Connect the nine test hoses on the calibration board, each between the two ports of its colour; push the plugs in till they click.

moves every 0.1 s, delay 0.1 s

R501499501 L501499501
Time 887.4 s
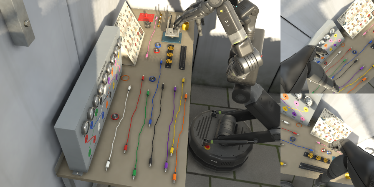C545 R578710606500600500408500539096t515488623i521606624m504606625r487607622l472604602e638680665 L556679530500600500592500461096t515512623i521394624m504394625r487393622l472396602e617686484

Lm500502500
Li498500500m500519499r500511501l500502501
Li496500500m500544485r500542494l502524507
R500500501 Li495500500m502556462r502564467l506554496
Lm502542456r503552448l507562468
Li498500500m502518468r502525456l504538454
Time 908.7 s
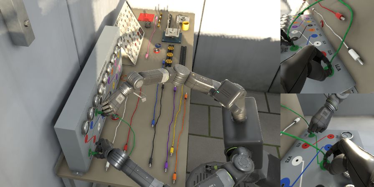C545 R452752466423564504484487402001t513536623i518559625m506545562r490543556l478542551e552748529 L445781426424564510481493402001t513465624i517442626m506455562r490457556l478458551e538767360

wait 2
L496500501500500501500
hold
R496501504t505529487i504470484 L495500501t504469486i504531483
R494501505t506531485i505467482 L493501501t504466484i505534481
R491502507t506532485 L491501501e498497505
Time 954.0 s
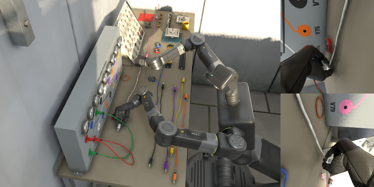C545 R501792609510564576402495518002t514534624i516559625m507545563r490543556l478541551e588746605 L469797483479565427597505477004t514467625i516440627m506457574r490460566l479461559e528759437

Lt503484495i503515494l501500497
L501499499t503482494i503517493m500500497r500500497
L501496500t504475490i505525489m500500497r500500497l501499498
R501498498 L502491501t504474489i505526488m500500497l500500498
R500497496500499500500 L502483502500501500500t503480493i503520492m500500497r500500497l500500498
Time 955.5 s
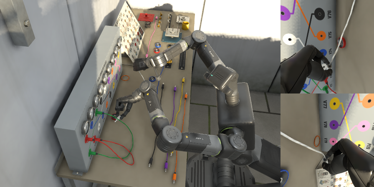C545 R495779581486570570403503477002t514534624i516559625m507545563r490543556l478541551e587738601 L470778482461568438580491440003t514466624i516442626m506455563r490458557l478459551e530749422

R492477454496480497500t503514495i502487495 L503482493500520494500
R493478453496480499500t502513496i501488496 L503485493500520496500
R493479454497480501500t502514495i501487495 L503490493501519498500t502486496i502514495r500499500
R493480453497480503500t502513496i501488496e491494489 L504495493501519500500t502487496i502513495
R493481453497480504500t502514495i502487495 L504498492502519501500
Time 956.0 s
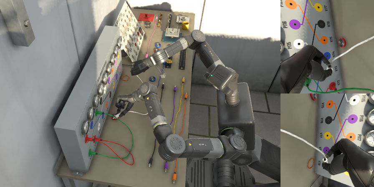C545 R490769558467575558416504446002t514534624i516559625m507545563r490543556l478541551e583735596 L471771480448572453555486418003t514466624i516442626m506455563r490458556l478458551e532749410

R493481453496480505500 L504500492502520502500
R493482454496480505500t502512496i502488496 L503501492503520502500
R492482454496480506500 L502501493502520502500
R492481454497480506500e486502488 L503501493502519502500
R492482455497480506500t503515495i503485495e486501487 L503500493502519502500
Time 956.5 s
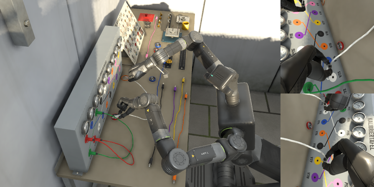C545 R485760535445574539439495421002t514534624i516559625m507545563r490543556l478541551e578734592 L472771477434571475525490404003t514466624i516442625m506455563r490457556l478458551e535755397

R493482456498480506500t502514496i502486495 L503501492502519503500
R494484458498480507500t503517495i503484494 L502500493501519504500
R493486461499481507500t503519493i503481492 L502502494501518505500
R490489468499484507500t503522491i503479491 L498504496501516505500
R487492474499487506500t504524490i503476489 L494507498501513504500
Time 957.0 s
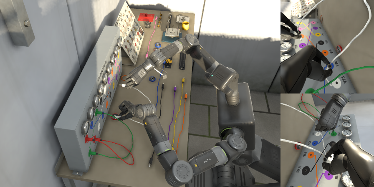C545 R480752513428568515469488406002t514535624i517559625m507545563r490543556l478541551e571736586 L472772475426567499495493400003t514466624i516442625m506455563r490457556l478458551e539761387

R483497483499492504500t504527489i505474488 L487512500500508502500e498509501
R480502491500496502500t504524490i504476489e486507485 L483515500500504501500
R481504496t504522491i504478490 L481515494
R484503498t503514496i501486495m500500499l500501499 L482513487
R489502499t504511497i499488496 L484510479
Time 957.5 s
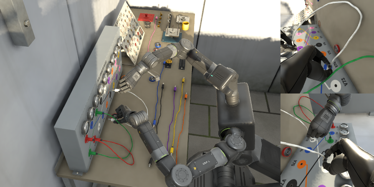C545 R471752504423564505482486403001t513536624i519558625m507545563r490543556l478541551e564740579 L466778474424565509482493402003t514466624i516442625m506455563r490457556l478458551e538766387

R491501499 L487508477
R494501500 L491505480
R497500500t503513496 L494502487
R499500501 L498500494
L500500498
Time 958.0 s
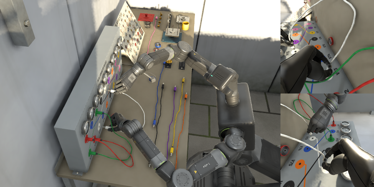C545 R466753504423564505482486403002t514534624i516559626m507545562r490543555l478542550e561742576 L459782465424564510482493402003t514466624i516442625m506455563r490457556l478458551e540770384

hold
hold
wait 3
R502498501 L502498503
hold
hold
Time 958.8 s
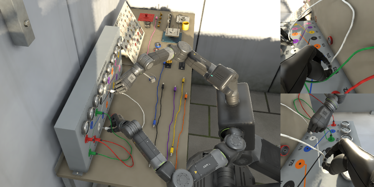C545 R466753504423564505482486403002t514534624i516559626m507545562r490543555l478542550e561742576 L459782465424565509482493402003t514466624i516442625m506455563r490457556l478458551e540770384

R502499501
R502499501
hold
R501498502 L500498501
R499498502500499500500 L498498502500499501500
R497499502500499499500 L497497502500498501500
R496499502500498499500 L495497503
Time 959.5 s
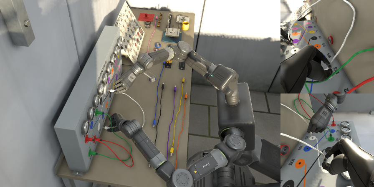C545 R465753504423564505482486403002t514534624i516559626m507545562r490543555l478542550e561742576 L458782465424564509483493402003t514466624i516442625m506455563r490457556l478458551e540770384

R495499502 L494497503500498500500
R494499503t501513496m500500501l501500501 L493498503
R493499503 L493498502
R493498503 L493499501
R493499503 L493499501
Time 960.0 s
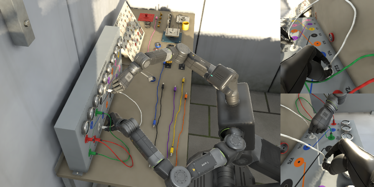C545 R462753505424565504484486402002t513534624i516559626m507545563r490543556l478542551e559744574 L454781466424564507485493401003t514466624i516442625m506455563r490457556l478458551e538770387

R493500504 L493499501
R492500505t502514496i503486495 L492499501t503486495i503515495
R490501505t502517494i503483493 L490500501t502483494i503517494
R490501505t501519493i503481492 L490501501t502480493i503520492
Rt501522491i503479491 Lt502477491i503523490
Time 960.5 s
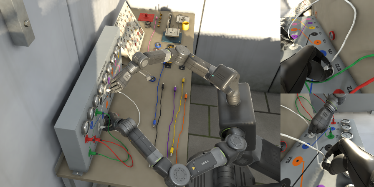C545 R459753506424565504484486402002t515534624i516558625m507545563r490543556l478542551e558746572 L452781466424564507485493401003t515466624i517442625m506455563r490457556l478458551e537770389

Rt502525490i504476489 Lt503474490i505525489
Rt502527488i504474487 Lt503472488i505527487
hold
hold
R494501504t502530486i504470485 L494500499t503468486i505531484e498496503
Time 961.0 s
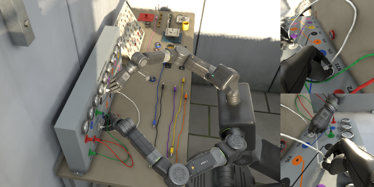C545 R459753506424565503484486402001t515535624i518558625m507545563r490543556l478542551e557746571 L451782466424564508485494401002t516466624i517443625m506455563r490457556l478458551e536770390

R491501506t503533484i505468482 L491500499t504466483i506533481
R488502507i505467482 L488501499t504465483i506534481
R485503509 L485501499
R483504510t504533484 L483502499
R482504511 L482502499
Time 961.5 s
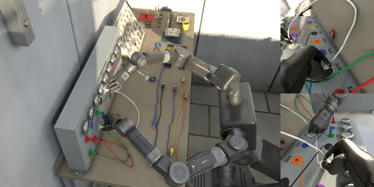C545 R458752506424565503485486402001t517535624i517558625m507545563r490543556l478542551e556747569 L450781466424564508484494401002t517465624i517443625m506455563r490457556l478458551e535769391

R482505511 L482503498
hold
R488504509500502500500
hold
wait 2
R489504509t500517494i503482493 L488503498t501469485i506532483m500500501l500500501
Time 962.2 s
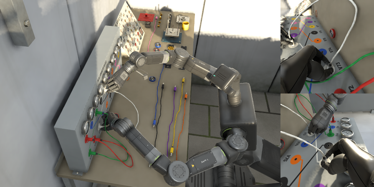C545 R456752506424565502485486402001t520536624i517559625m507545563r490543556l478542551e555748568 L449781467424564508484494402001t518465624i517442625m506455563r490457556l478458551e535769393

R491503507500501501500t499500500i500499500 L490502498t499482493i503518492m500499504r500502503l501502504
R495502505t499499500i499501500e503496504 L494500499t497499499i499501498m500501508r500501505l501502506
R502500502500500500500t499498500i498501500 L500497499500500500500t496505501i498495500m500501509r500502506l501502507
R511497501t499498499i499501499 L509493498t496506501i497495500m500501508
R521493499t500497500i500501499 L521486497500501500500t497506501i498496500m500501504r500500502l500501503
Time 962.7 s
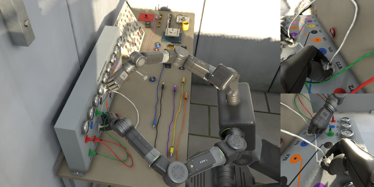C545 R456752506423564502485486402004t520534624i516562626m507545563r490543556l478542551e556747569 L448781466424564508484494401005t516467624i516438625m506456571r490459562l479460557e535769392

R536490498500501500500i500501499 L535479492499501501500t499503500i499498500m500500502r500500502
R548489499500501501500 L545475487t500501500r500500502l500500501
R550493502500502500500t499499500m500499503r500499502l500499501e525483528 L551478484499498499500t501499500i500501500e522491469
R546496506500503498500t497499500i499500500m500499507r500496504l501498505 L553481484499496497500i500501500r500500502e524489470
R537496510500504495500m500498507r500499505l500499503 L555482485499492496500
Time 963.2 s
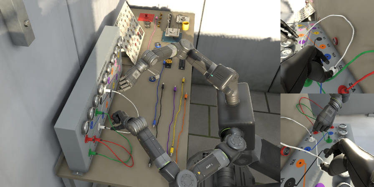C545 R474749506423564504483486402007t519531624i516563625m507544564r490543557l478542552e564741580 L467772461423564507485493401010t515471624i515436625m507456574r490459565l479461559e542766380

R530494514499504492500t497499501m500498505r500499503l500498505 L555481487499488495500
R525494516499504490500m500499504r500501505l500499504 L551482493499484495500
R524493519499504490500 L545485499499482495500
R526492520500505491500t499500500l501499502 L534489510499481496500
R528492523501505491500m499501502r500500502l501500501 L525493519498480496500
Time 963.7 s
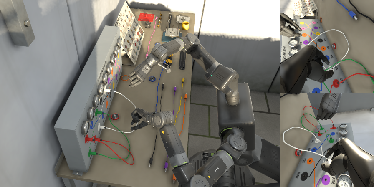C545 R488747513433574508475488404008t516530625i515564625m507542572r490541564l478540558e573736588 L491765456428569489507492401009t515470624i515436625m507456574r490459566l479461559e551760371

R529491524501505492500 L517495526498480497500e480473532
R530491525501505492500r500499501l500500501 L513496529498479498500e480472538
R531491525500506492500r500499501e521493513 L512497529498479498500e480471543
R531490524500506492500 L512497529498479498500
R530491522501505492500 L511497528498479498500
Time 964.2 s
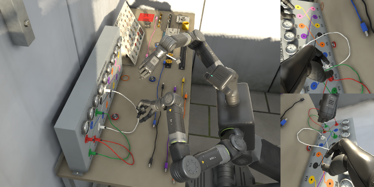C545 R502744525444582515465492407008t515530624i515563625m506543574r490540566l479539560e582733594 L499763467440571464540487409009t515470624i515436625m507456574r490459566l479461559e543748386

R527493520501505493500 L510498526498481498500
R521494516501504494500 L508499520498485499500
R514495511500503496500 L506498513499490499500
R508497504 L503499505499495500500
hold
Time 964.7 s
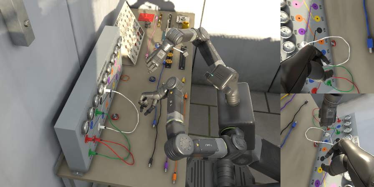C545 R513741533453587518458496409008t515530624i515563625m506543574r490540566l479539560e590732599 L503763476453571448561484423009t515470624i515436625m507456574r490459566l479461559e538738405

R501499499
hold
hold
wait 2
R500499498
L501499498
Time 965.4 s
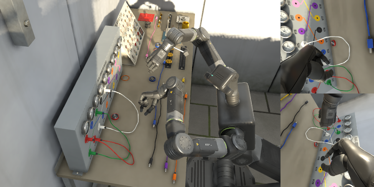C545 R513741533454587518458497409008t515530624i515563625m506543574r490540566l479539560e590732599 L503763476453571447562484423009t515470624i515436625m507456574r490459566l479461559e538738406

hold
hold
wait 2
B500496500
B500490500
L501499501 B499482500
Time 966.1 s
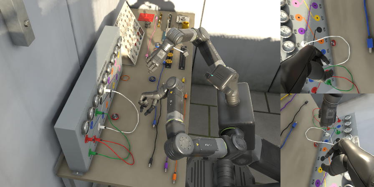C545 R513741533454587519458497409008t515530624i515563625m506543574r490540566l479539560e590732599 L503763476453571447561484423009t515470624i515436625m507456574r490459566l479461559e538738406

R502499503500500500500 L501499503500500500500 B499475500
B498467500
B498461500
B498455500
B498449500
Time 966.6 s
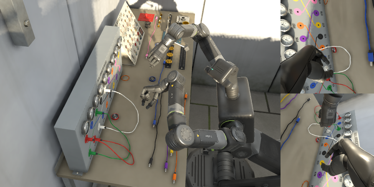C545 R516741546454587519458497409008t515530624i515563625m506543574r490540566l479539560e593732613 L506763490453571448561484423009t515470624i515436625m507456574r490459566l479461559e541738420

B498443500
B498439499
B498436499
B497433500
B497430500
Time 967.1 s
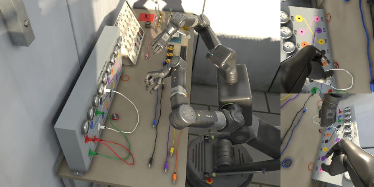C545 R522741576454587519458497409008t515530624i515563625m506543574r490540566l479539560e599732642 L512763519453571448561484423009t515470624i515436625m507456574r490459566l479461559e547738449

B497428500
B497428499
B497426500
B497428500
B497430500
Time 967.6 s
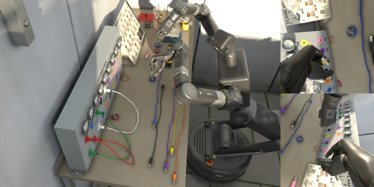C545 R530741613454587519458497409008t515530624i515563625m506543574r490540566l479539560e607732679 L520763556453571448561484423009t515470624i515436625m507456574r490459566l479461559e555738486

B497432499
B497434500
B497438500
B497442500
B498448499
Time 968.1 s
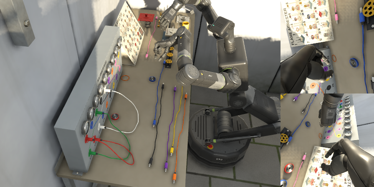C545 R538741648454587519458497409008t515530624i515563625m506543574r490540566l479539560e615732713 L527763591453571448561484423009t515470624i515436625m507456574r490459566l479461559e562738520

B498453500
B499460500
B499466500
B499473500
B499480500
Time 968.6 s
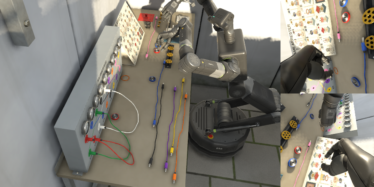C545 R543741671454587519458497409008t515530624i515563625m506543574r490540566l479539560e620731736 L532763614453571448561484423009t515470624i515436625m507456574r490459566l479461559e567738543

B499488500
hold
hold
hold
hold
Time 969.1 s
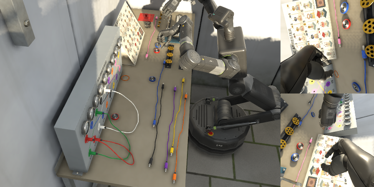C545 R544741676454587519458497409008t515530624i515563625m506543574r490540566l479539560e621731741 L534763619453571448561484423009t515470624i515436625m507456574r490459566l479461559e569738549

hold
hold
hold
hold
R504499503500501500500 L498502502500498501500
